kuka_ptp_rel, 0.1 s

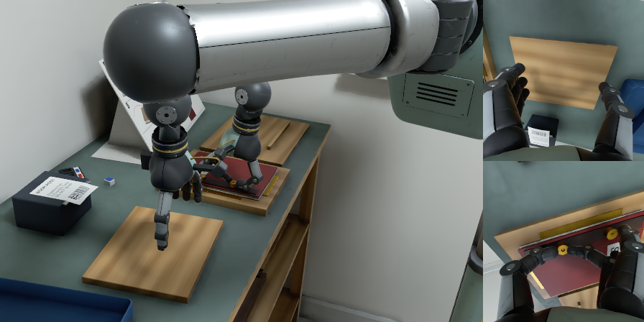R joints 66 11 -90 92 -84 -32 168, 465 13 40, 16 1 -99, 99 3 16, 12, tips 0 -17 129, 23 86 140, 0 13 131, -23 87 141. L joints 92 64 -110 120 -66 -7 72, 428 280 111, 4 -13 -99, -31 94 -14, 118, tips 0 69 145, 23 -67 147, 0 -67 147, -23 -67 147. Torso joints 815. Base. Camera -74 935 654, 44 -77 -46, -86 -51 5

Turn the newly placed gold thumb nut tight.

R: PTP_REL {A1 0.07, A2 0.11, A3 0.00, A4 0.37, A5 -0.12, A6 0.09, A7 -0.06}
R: GRIP(0.0)
R: SET_thumb({thumb_x 0.0, thumb_y -1.0, thumb_z 0.3})
R: SET_middle({middle_x 0.0, middle_y 0.9, middle_z 1.0})
L: GRIP(118.1)
